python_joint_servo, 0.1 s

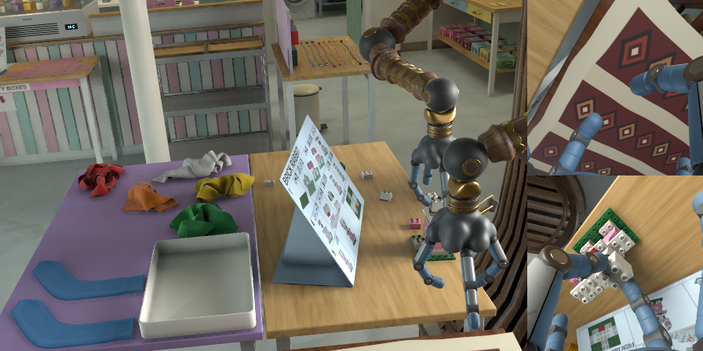R joints -19 61 -89 84 61 -87 108, 378 343 169, 0 0 -100, 100 -8 0, 29, tips 0 -25 179, 116 0 177, 0 24 179, -117 0 176. L joints 96 80 -114 94 77 -67 -6, 452 706 158, 0 0 -100, -99 15 0, 53, tips 0 36 166, 146 0 158, 0 -36 166, -146 0 158. Torso joints 530. Base. Camera 858 1739 909, -2 -91 -41, -99 6 -8
right.servo_j([-0.339, 1.062, -1.554, 1.459, 1.062, -1.525, 1.885])
right.gripper.move(0.029)
right.move_thumb(0.000, -0.025, 0.179)
right.move_index(0.116, 0.000, 0.177)
right.move_middle(0.000, 0.024, 0.179)
right.move_ring(-0.117, 0.000, 0.176)
left.servo_j([1.680, 1.395, -1.991, 1.646, 1.343, -1.173, -0.104])
left.gripper.move(0.053)
left.move_thumb(0.000, 0.036, 0.166)
left.move_index(0.146, 0.000, 0.158)
left.move_middle(0.000, -0.036, 0.166)
left.move_ring(-0.146, 0.000, 0.158)
torso.move(0.530)
base.move(0.000, 0.000, 0.000)

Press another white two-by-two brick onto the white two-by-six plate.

right.servo_j([-0.312, 1.068, -1.549, 1.503, 1.066, -1.550, 1.893])
right.gripper.move(0.032)
right.move_thumb(0.000, -0.027, 0.178)
right.move_middle(0.000, 0.026, 0.178)
right.move_ring(-0.117, 0.000, 0.177)
left.servo_j([1.680, 1.395, -1.991, 1.647, 1.342, -1.173, -0.103])
